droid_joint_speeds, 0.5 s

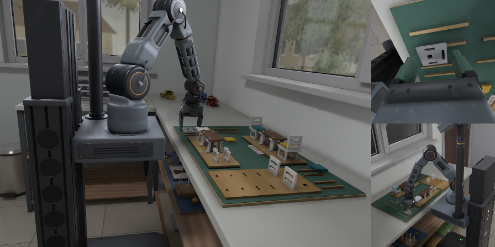R joints -38 30 123 20 22 -72, 353 257 50, 0 16 -99, 100 2 0, 79. Torso joints 465. Base. Camera 49 -905 372, 23 94 -26, 97 -22 6

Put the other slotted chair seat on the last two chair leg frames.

[0.00, 0.11, -0.02, 0.09, -0.09, -0.08, 0.59, 0.000, 0.000, 0.000, 0.000]
